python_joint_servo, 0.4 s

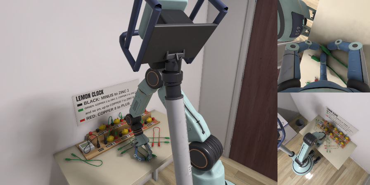R joints -4 24 118 5 59 6, 268 45 5, -52 6 -85, 85 -9 -53, 25, tips 0 -22 133, 19 8 131, -17 8 131. Torso joints 195. Base. Camera -300 563 697, 72 -60 -34, -65 -76 -4
arm.servo_j([-0.073, 0.421, 2.052, 0.095, 1.036, 0.107])
arm.gripper.move(0.025)
arm.move_thumb(0.000, -0.022, 0.133)
arm.move_index(0.019, 0.008, 0.131)
arm.move_middle(-0.017, 0.008, 0.131)
torso.move(0.195)
base.move(0.000, 0.000, 0.000)

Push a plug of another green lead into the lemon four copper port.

arm.servo_j([-0.069, 0.434, 2.051, 0.099, 1.033, 0.101])
arm.gripper.move(0.019)
arm.move_thumb(0.000, -0.017, 0.133)
arm.move_index(0.015, 0.009, 0.133)
arm.move_middle(-0.015, 0.009, 0.133)
